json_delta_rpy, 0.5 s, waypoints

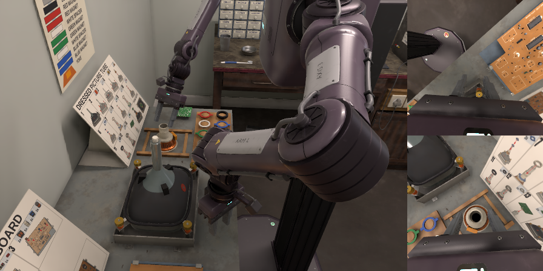R 436 -231 120, 31 45 -84, 83 -56 0, 58. L 254 282 160, 0 0 -100, 76 66 0, 38. Base. Camera 322 775 834, -3 -79 -61, -100 3 2

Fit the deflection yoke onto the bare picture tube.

{"right": {"position": {"x": 0.2, "y": 1.0, "z": -55.2}}, "left": {"position": {"x": 0.1, "y": 0.0, "z": 0.0}}, "base": {"forward": 0.0, "left": 0.1, "turn_left": 0.0}}
